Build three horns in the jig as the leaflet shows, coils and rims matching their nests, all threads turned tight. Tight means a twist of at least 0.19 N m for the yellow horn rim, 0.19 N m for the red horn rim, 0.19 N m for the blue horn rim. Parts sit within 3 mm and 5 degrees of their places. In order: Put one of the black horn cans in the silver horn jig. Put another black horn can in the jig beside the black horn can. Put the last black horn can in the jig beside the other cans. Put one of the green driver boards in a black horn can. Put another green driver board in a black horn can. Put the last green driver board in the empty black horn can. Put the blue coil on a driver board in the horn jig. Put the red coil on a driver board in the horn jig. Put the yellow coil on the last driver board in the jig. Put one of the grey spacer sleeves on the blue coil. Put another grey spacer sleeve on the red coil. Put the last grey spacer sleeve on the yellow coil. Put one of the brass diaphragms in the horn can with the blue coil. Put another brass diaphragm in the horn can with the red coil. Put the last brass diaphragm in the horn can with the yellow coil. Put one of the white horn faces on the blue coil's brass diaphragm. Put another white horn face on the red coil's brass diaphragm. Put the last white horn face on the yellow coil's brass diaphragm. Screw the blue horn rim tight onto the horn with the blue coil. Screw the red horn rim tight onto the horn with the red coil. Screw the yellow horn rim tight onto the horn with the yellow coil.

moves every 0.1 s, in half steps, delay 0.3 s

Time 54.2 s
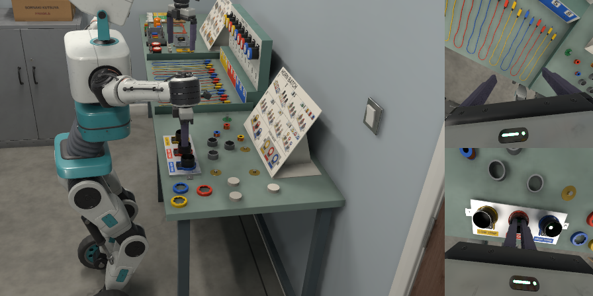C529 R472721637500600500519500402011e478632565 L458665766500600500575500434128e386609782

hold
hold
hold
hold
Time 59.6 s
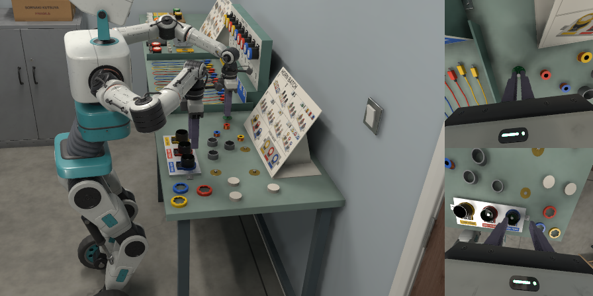C529 R482699609500600500519500402059e454639539 L513722717500600500519500402010e445636744

L434486420
L433496415e492466486
L432500414e495466476
L430500415
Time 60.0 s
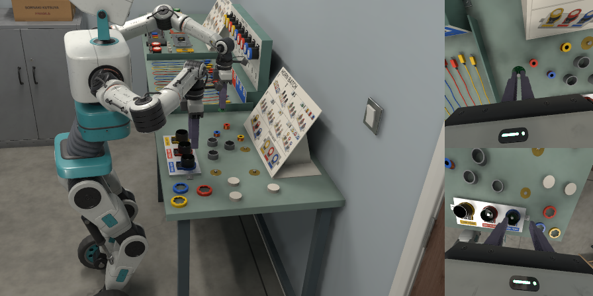C529 R482699609500600500519500402059e454639539 L505710707500600500519500402010e442626745

L430500415
L433500415
L435500418
L439500423e499478456
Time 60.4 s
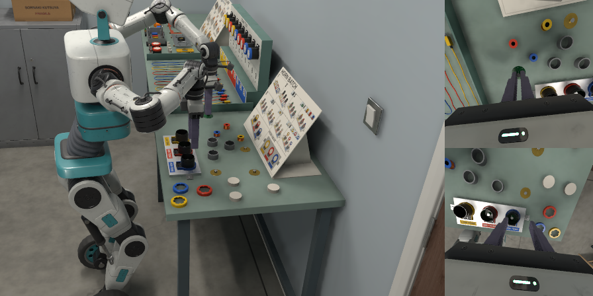C529 R482699609500600500519500402059e454639539 L490710689500600500519500402010e441619740

L448500434
L456500445
L467504460
L477508473
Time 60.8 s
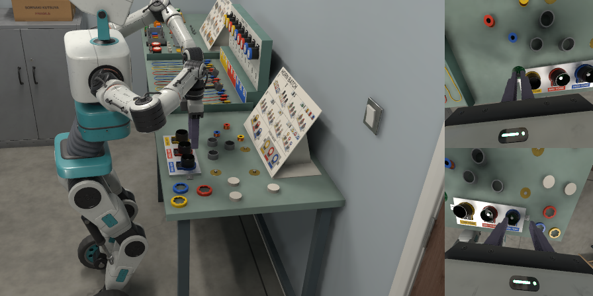C529 R482699609500600500519500402059e454639539 L476710671500600500519500402010e441614731

L488508484
L494506492
hold
hold
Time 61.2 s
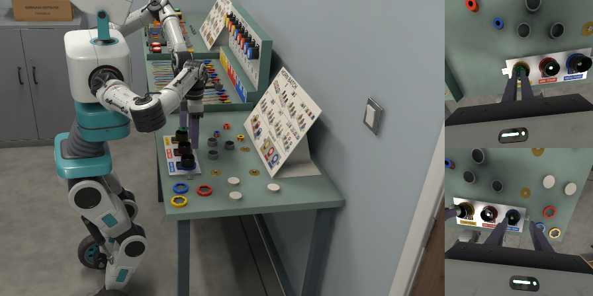C529 R482699609500600500519500402059e454639539 L468711662500600500519500402010e441613725

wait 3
L500502497
L499504496
L498508497
L499510498
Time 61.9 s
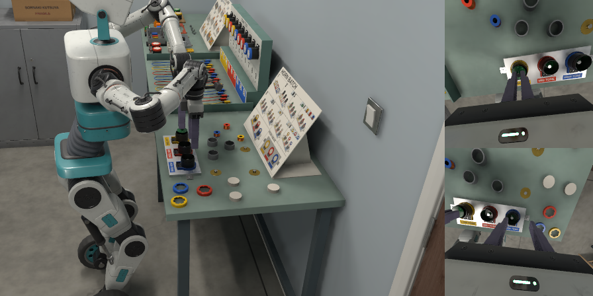C529 R482699609500600500519500402059e454639539 L467712661500600500519500402010e441613724

L500510500
L500510500
L500510500
L500512500
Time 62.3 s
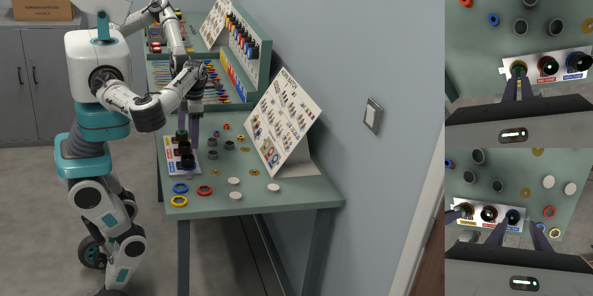C529 R482699609500600500519500402059e454639539 L467713660500600500519500402010e442614723

L500512500
L500510500
L500510500
L500510500
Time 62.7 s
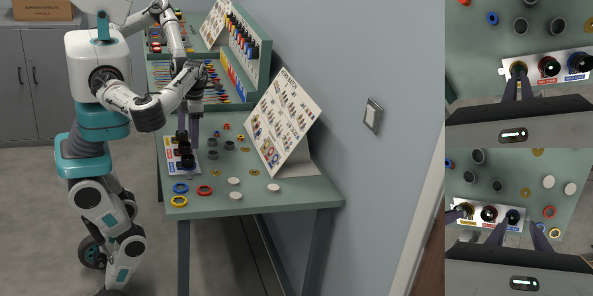C529 R482699609500600500519500402059e454639539 L467716660500600500519500402010e443615723

L500510500
L500510500
L500510500
L500512500
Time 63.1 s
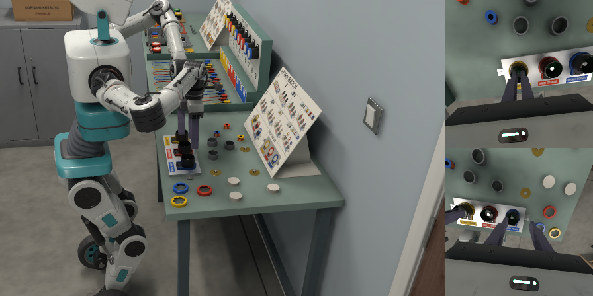C529 R482699609500600500519500402059e454639539 L467718660500600500519500402010e443616723

L500512500
L500510500
L500506500500500500510
L500504500500500500503
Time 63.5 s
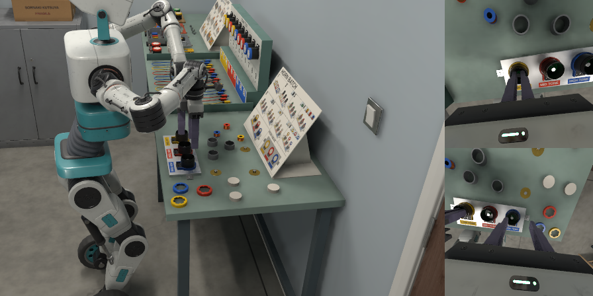C529 R482699609500600500519500402059e454639539 L467720660500600500519500402010e444617722

hold
hold
hold
hold
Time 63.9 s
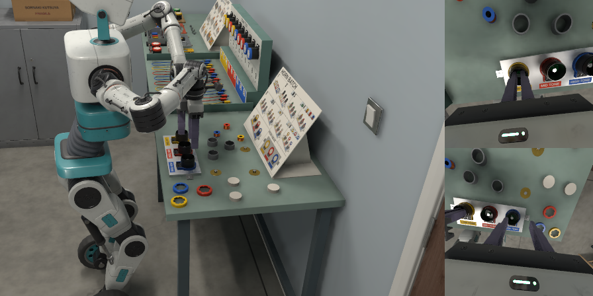C529 R482699609500600500519500402059e454639539 L467722660500600500519500402012e444618722

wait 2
L500490500
L500478500
L500474500
L498472501e490480503
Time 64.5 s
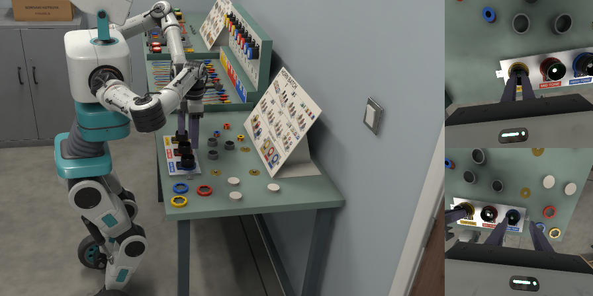C529 R482699609500600500519500402059e454639539 L467722660500600500519500402013e444618722

L498458504
R501500502 L495444514500500500540
R504502512 L484446545500500500540
R507506530500500500486 L474456578500500500540
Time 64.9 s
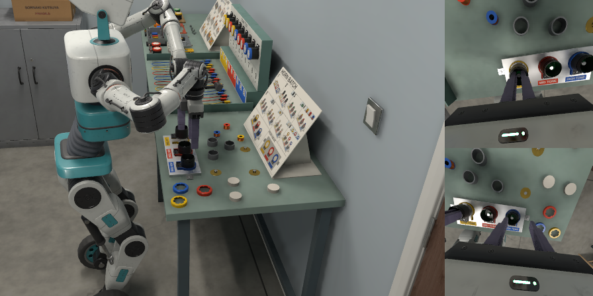C529 R482699609500600500519500402059e454639539 L467715660500600500519500402013e443615723

R514510552 L468470597500500500540e457470588
R521512574 L466482604500500500540e451476590
R525516589 L464490605501500502540e446486591
R528518597 L464490605501500502540e441494590
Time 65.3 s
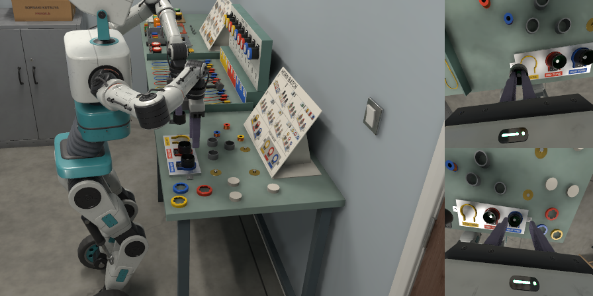C529 R483700613500600500519500402059e457637541 L463705672500600499519499402015e437608733

R529518598 L463490603501500502540e437500588
R529518598 L467490598501500502540e433504581
R528518599 L471492585501500502540e438508567
R529518598 L475494569501500502540e446510554
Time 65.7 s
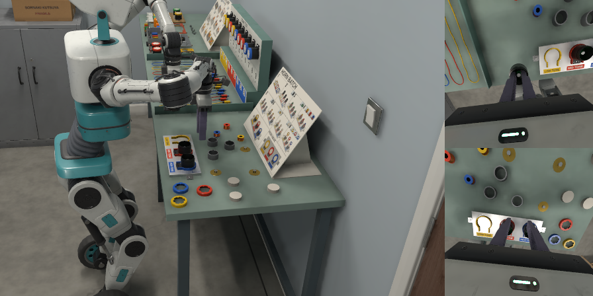C529 R489704632500600499519499402045e471628557 L455702695501600499519499402016e425605754

R529518598 L483494553503500500540
R529518598 L487496540503498500540
R529518594e520508595 L491498524501498502540
R527520585e513510586 L495498514501500502540
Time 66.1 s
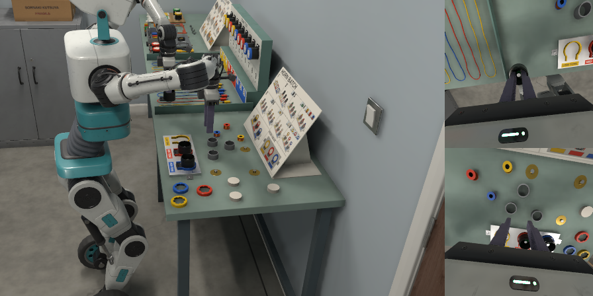C529 R495708654500600499519499402045e482625579 L449700712500600499519499402016e411606770

R522524569e509518568 L498500504500500500540
R518530549e506520551 L500500500500500500540
R512530529 L500500500500500500540
R506528515 L500500500500500500540
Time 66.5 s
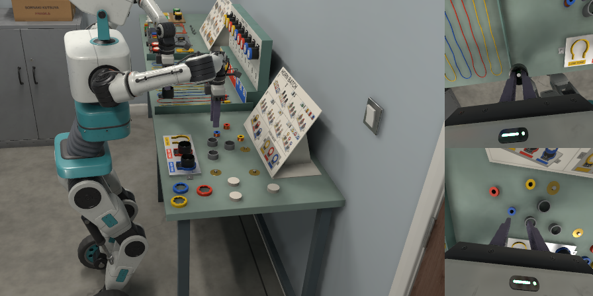C529 R500713674500600499519500402045e487627600 L447700717500600500520500402016e406608774

R502518506 L500500500500500500540
R501512502 L500500500500500500540
L500500500500500500540
L502500499500500500540
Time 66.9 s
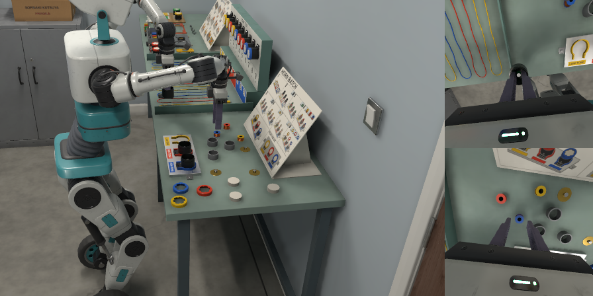C529 R502719680500600500519500402045e488631608 L447700717500600500520500402016e405608774

L502500499500500500540
L500500500500500500540
L500500500500500500540
L500500500500500500540
L500500500500500500540
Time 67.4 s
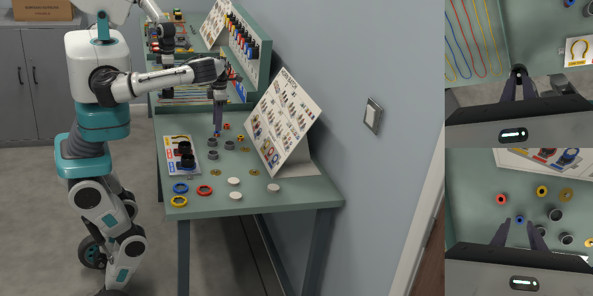C529 R502720680500600500519500402045e488632608 L448700717500600500520500402016e406608774

L500500500500500500540
L500500500500500500540
L500498500500500500540
L500498500500500500540
L500500500500500500540
L500500500500500500540
L500500500500500500540
L500500500500500500540
L500500500500500500540
L500500500500500500540
L500500500500500500540
L500500500500500500540
L500500500500500500540
L500500500500500500540
L500500500500500500540
L500500500500500500540
L500500500500500500540
L500500500500500500540
L500500500500500500540
L500500500500500500540
L500500500500500500540
L500500500500500500540
L500500500500500500540
L500500500500500500540
L500500500500500500540
L500500500500500500540
L500500500500500500540
L500500500500500500540
L500500500500500500540
L500500500500500500540
L500500500500500500540
L500500500500500500540
L500500500500500500540
L500500500500500500540
L500500500500500500540
L500500500500500500540
L500500500500500500540
L500498500500500500540
L500498500500500500540
L500500500500500500540
L500500500500500500540
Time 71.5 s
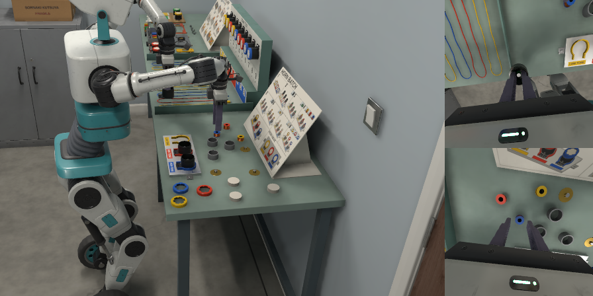C529 R502720680500600500519500402045e488632608 L448700717500600500520500402016e406608774

L500500500500500500540
L500500500500500500540
L500500500500500500540
L500500500500500500540
L500500500500500500540
L500500500500500500540
L500500500500500500540
L500500500500500500540
L500500500500500500540
L500500500500500500540
L500500500500500500540
L500500500500500500540
L500500500500500500540
L500500500500500500540
L500500500500500500540
L500500500500500500540
L500500500500500500540
L500500500500500500540
L500500500500500500540
L500500500500500500540
L500500500500500500540
L500500500500500500540
L500500500500500500540
L500500500500500500540
L500500500500500500540
L500500500500500500540
L500500500500500500540
L500500500500500500540
L500498500500500500540
L500498500500500500540
L500500500500500500540
L500500500500500500540
L500500500500500500540
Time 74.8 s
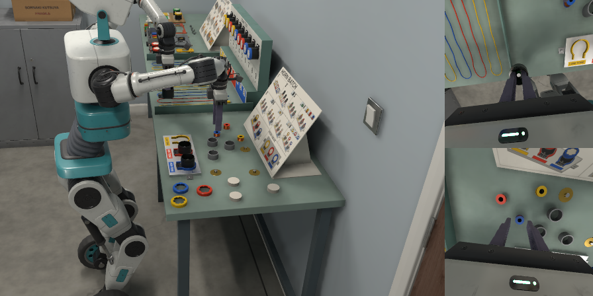C529 R502720680500600500519500402045e488632608 L448700717500600500520500402016e406608774

L500500500500500500540
L500500500500500500540
L500500500500500500540
L500500500500500500540
L500500500500500500540
L500500500500500500540
L500500500500500500540
L500500500500500500540
L500500500500500500540
L500500500500500500540
L500500500500500500540
L500500500500500500540
L500500500500500500540
L500500500500500500540
L500500500500500500540
L500500500500500500540
L500500500500500500540
L500500500500500500540
L500500500500500500540
L500500500500500500540
L500500500500500500540
L500500500500500500540
L500500500500500500540
L500500500500500500540
L500500500500500500540
L500500500500500500540
L500498500500500500540
L500498500500500500540
L500500500500500500540
L500500500500500500540
L500500500500500500540
L500500500500500500540
L500500500500500500540
L500500500500500500540
L500500500500500500540
L500500500500500500540
L500500500500500500540
L500500500500500500540
L500500500500500500540
L500500500500500500540
L500500500500500500540
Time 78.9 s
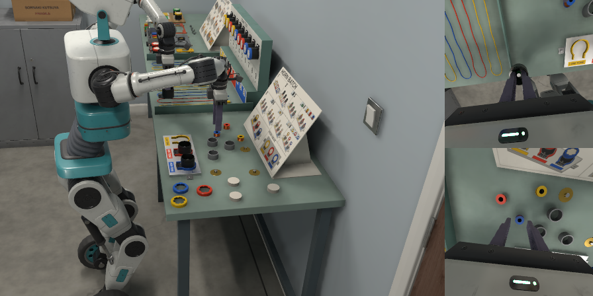C529 R502720680500600500519500402045e488632608 L448700717500600500520500402016e406608774

L500500500500500500540
L500500500500500500540
L500500500500500500540
L500500500500500500540
L500500500500500500540
L500500500500500500540
L500500500500500500540
L500500500500500500540
L500500500500500500540
L500500500500500500540
L500500500500500500540
L500500500500500500540
L500500500500500500540
L500500500500500500540
L500500500500500500540
L500500500500500500540
L500498500500500500540
L500498500500500500540
L500500500500500500540
L500500500500500500540
L500500500500500500540
L500500500500500500540
L500500500500500500540
L500500500500500500540
L500500500500500500540
L500500500500500500540
L500500500500500500540
L500500500500500500540
L500500500500500500540
L500500500500500500540
L500500500500500500540
L500500500500500500540
L500500500500500500540
L500500500500500500540
L500500500500500500540
L500500500500500500540
L500500500500500500540
L500500500500500500540
L500500500500500500540
L500500500500500500540
L500500500500500500540
L500500500500500500540
L500500500500500500540
L500500500500500500540
L500500500500500500540
L500500500500500500540
L500498500500500500540
L500498500500500500540
L500500500500500500540
L500500500500500500540
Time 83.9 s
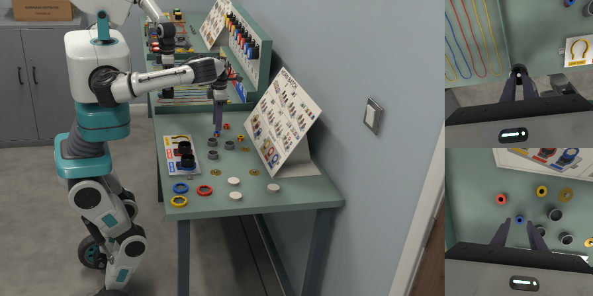C529 R502720680500600500519500402045e488632608 L448700717500600500520500402016e406608774

L500500500500500500540
L500500500500500500540
L500500500500500500540
L500500500500500500540
L500500500500500500540
L500500500500500500540
L500500500500500500540
L500500500500500500540
L500500500500500500540
L500500500500500500540
L500500500500500500540
L500500500500500500540
L500500500500500500540
L500500500500500500540
L500500500500500500540
L500500500500500500540
L500500500500500500540
L500500500500500500540
L500500500500500500540
L500500500500500500540
L500500500500500500540
L500500500500500500540
L500500500500500500540
L500500500500500500540
L500500500500500500540
L500498500500500500540
L500498500500500500540
L500500500500500500540
L500500500500500500540
L500500500500500500540
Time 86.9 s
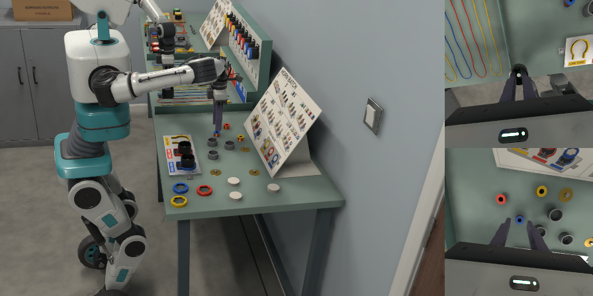C529 R502720680500600500519500402045e488632608 L448700717500600500519500402016e406608774

L500500500500500500540
L500500500500500500540
L500500500500500500540
L500500500500500500540
L500500500500500500540
L500500500500500500540
L500500500500500500540
L500500500500500500540
L500500500500500500540
L500500500500500500540
L500500500500500500540
L500500500500500500540
L500500500500500500540
L500500500500500500540
L500500500500500500540
L500500500500500500540
L500500500500500500540
L500500500500500500540
L500500500500500500540
L500500500500500500540
L500500500500500500540
L500500500500500500540
L500498500500500500540
L500498500500500500540
L500500500500500500540
L500500500500500500540
L500500500500500500540
L500500500500500500540
L500500500500500500540
L500500500500500500540
L500500500500500500540
L500500500500500500540
L500500500500500500540
L500500500500500500540
L500500500500500500540
L500500500500500500540
L500500500500500500540
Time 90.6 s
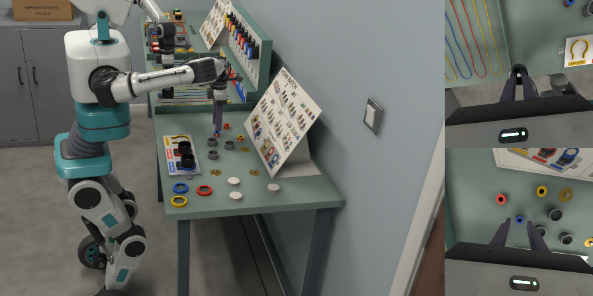C529 R502720680500600500519500402045e488632608 L448700717500600500519500402016e406609775

L500500500500500500540
L500500500500500500540
R500504500 L500500500500500500540
R500512500 L500500500500500500540
R500522500 L500500500500500500540
R502526499 L500500500500500500540
R502524499 L500500500500500500540
R500516500 L500500500500500500540
R497508500 L500500500500500500540
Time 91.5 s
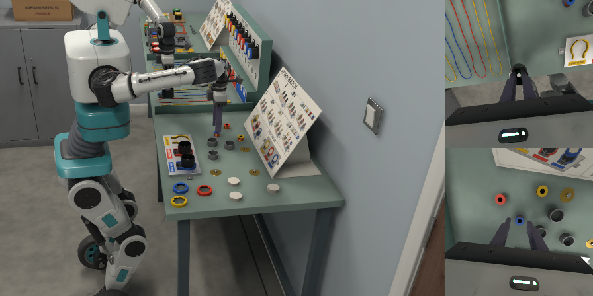C529 R502722680500600500519500402045e489634609 L448700717500600500519500402016e406609775

R499504498 L500500500500500500540
L500500500500500500540
L500500500500500500540
R500500500500500500460 L500500500500500500540
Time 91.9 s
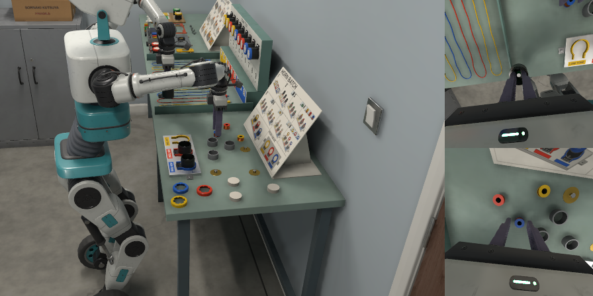C529 R502726680500600500519500402045e489636609 L448700717500600500519500402016e406609775

R500500500500500500460 L500498500500500500540
R500500500500500500460 L500498500500500500540e498492497
L500500500500500500540
R500500500500500500469 L499500498500500500540
L499500498500500500540
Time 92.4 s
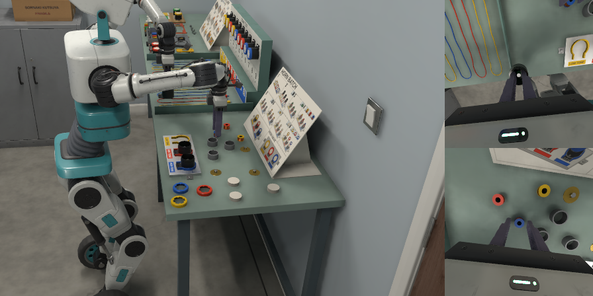C529 R502726679500600500519500402042e489636609 L448700717500600500519500402016e406609775

R500496500 L502500496500500500540
R500482500 L506500485500500500540
R500462497 L510500467500500500540
R506438485 L517500447500500500540
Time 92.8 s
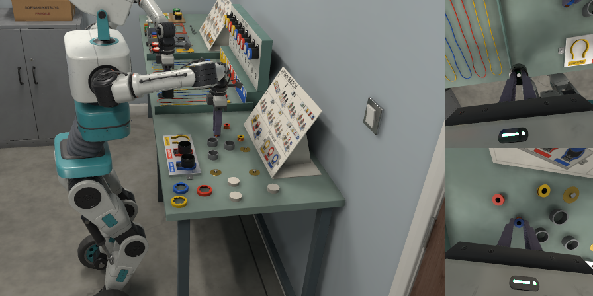C529 R502726679500600500519500402026e489636609 L448700717500600500519500402016e406608774

R513426468e491460464 L522500433500498500540
R523436437e490464440 L526500428500498500540e552484440
R529454413e488478421 L526500425500500500540e550486437
R533466402e487490414 L526500425499500498540e547492436
